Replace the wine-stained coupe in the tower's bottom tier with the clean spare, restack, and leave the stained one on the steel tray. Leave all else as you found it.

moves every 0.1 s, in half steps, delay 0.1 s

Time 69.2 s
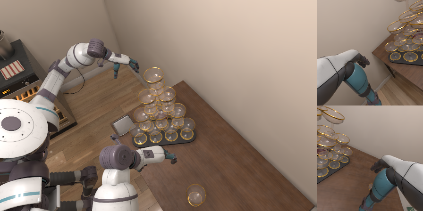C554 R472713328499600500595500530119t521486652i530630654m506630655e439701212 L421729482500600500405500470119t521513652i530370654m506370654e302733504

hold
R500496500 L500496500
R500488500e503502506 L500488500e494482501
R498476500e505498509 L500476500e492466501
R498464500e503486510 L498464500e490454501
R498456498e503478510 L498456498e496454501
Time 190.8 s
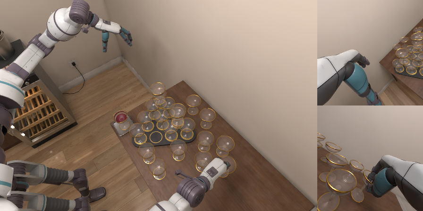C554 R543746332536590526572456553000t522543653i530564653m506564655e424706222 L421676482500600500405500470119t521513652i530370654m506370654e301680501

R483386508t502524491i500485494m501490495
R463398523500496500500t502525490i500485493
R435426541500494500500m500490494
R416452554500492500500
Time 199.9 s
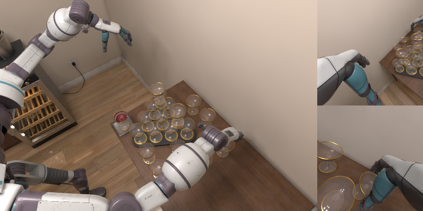C554 R557755366500600501588500548102t521497653i530618655m506619654e446697279 L421676482500600500405500470119t521513652i530370654m506370654e301680501

Rt500511500i500490500m500489500
Rt500511500i500489500m500489500
Rt500506500i499500500m500495500
Rt500503500i500498500m500501500
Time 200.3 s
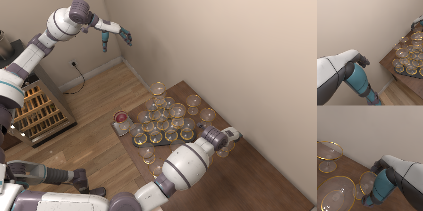C554 R556755366500600501588500548080t521507653i530608655m506607654e446697279 L421676482500600500405500470119t521513652i530370654m506370654e301680501

Rt500508500i500495500m500501500
Rt500511500i500492500m500498499
hold
Rt500512500i500490500m500495500
Rm500495500
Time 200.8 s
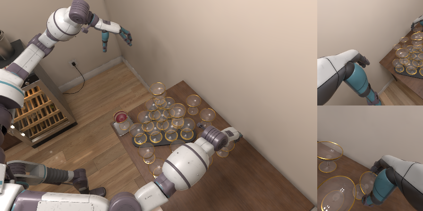C554 R557755366500600501588500548078t521509653i530607655m506607654e446697279 L421676482500600500405500470119t521513652i530370654m506370654e301680501

hold
Rt501512500
R500496500
R500486500
R500468500
R498436500e507480493
R496410503e511470490
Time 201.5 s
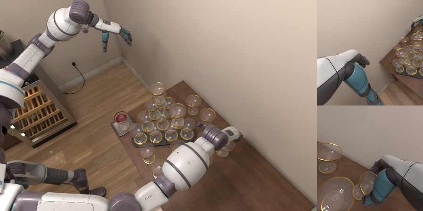C554 R557753366500600501588500548078t521509653i530607655m506606654e447696279 L421676482500600500405500470119t521513652i530370654m506370654e301680501

R492392503e513460488
R490388503e513456490
R487384506500504500500
R481388511498508502500
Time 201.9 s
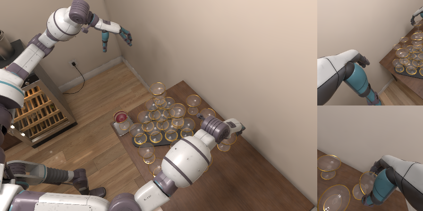C554 R555732367500600501588499548078t521509653i530607655m506606654e449689276 L421676482500600500405500470119t521513652i530370654m506370654e301680501

R472390516498510502500
R464390521500512500500
R453396526500512500500
R445404529500514500500e507468505
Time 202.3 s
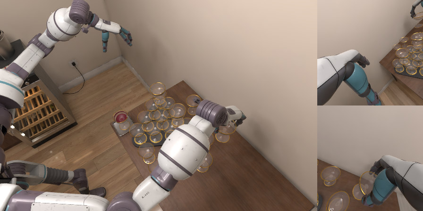C554 R550710370500600500591500542078t521509653i530607655m506606654e451679275 L421676482500600500405500470119t521513652i530370654m506370654e301680501

R436412535500514502500e506474511
R425424540500516502500
R418436547498516502500
R410448552498516500500
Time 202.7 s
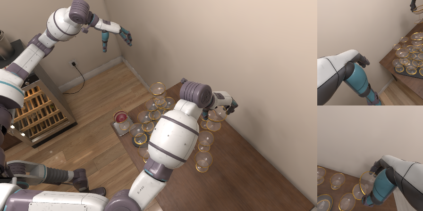C554 R538692376500600501594499533078t521509653i530607655m506606654e452674276 L421676482500600500405500470119t521513652i530370654m506370654e301680501

R404464555498516502500
R400474556500516502500
R401484558500518502500
R401492558498518500500e503480536
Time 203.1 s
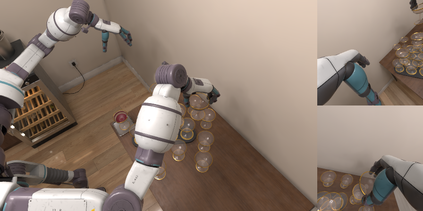C554 R521684385500600501597499523078t521509653i530607655m506606654e453671280 L421676482500600500405500470119t521513652i530370654m506370654e301680501

R399496560498516502500e504460534
R397500558498516502500e506436527
R397504558500516502500e503434534
R398510556500516502500e501432538
